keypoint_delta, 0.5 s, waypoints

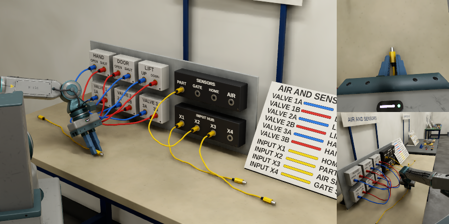R -261 831 1773, 39 87 -31, -64 1 -77, 14. Base. Camera 847, 0 36 93, 100 1 0

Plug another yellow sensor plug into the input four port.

R515440479500500505522499522 B500500500
